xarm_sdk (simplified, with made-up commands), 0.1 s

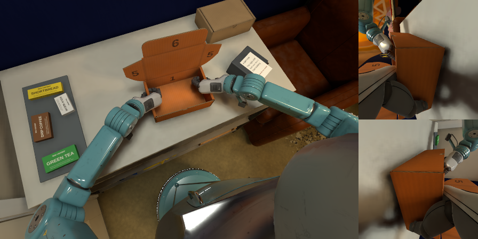R 534 -105 794, 74 -2 -67, 3 100 0, 4, tips 12 36 124, 19 54 125, 4 56 124. L 532 114 794, 74 2 -67, -2 100 1, 4, tips 15 -38 124, 20 -57 125, 4 -57 125. Base. Camera 204 145 1454, 28 -17 -95, -30 -95 8
right.set_servo_cartesian([534.2, -105.0, 794.2, 179.8, 47.9, 178.0])
right.set_gripper_position(35)
right.move_thumb(12.4, 35.9, 124.2)
right.move_index(18.7, 54.1, 125.1)
right.move_middle(4.2, 55.6, 124.1)
left.set_servo_cartesian([531.9, 113.5, 793.5, 179.4, 47.7, -179.4])
left.set_gripper_position(34)
left.move_thumb(15.3, -37.9, 124.2)
left.move_index(20.4, -56.8, 124.9)
left.move_middle(4.1, -56.7, 125.3)
base.move(0.0, 0.0, 0.0)

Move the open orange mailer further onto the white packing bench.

right.set_servo_cartesian([533.5, -104.6, 794.1, 179.8, 48.0, 178.0])
right.set_gripper_position(0)
right.move_thumb(15.9, 59.0, 115.3)
right.move_index(20.2, 40.0, 118.3)
right.move_middle(4.6, 49.8, 121.3)
left.set_servo_cartesian([531.2, 113.4, 794.1, 179.5, 47.8, -179.3])
left.set_gripper_position(0)
left.move_thumb(17.5, -61.4, 114.3)
left.move_index(19.9, -43.7, 119.5)
left.move_middle(4.0, -48.3, 121.6)
base.move(-2.4, -0.4, 0.1)
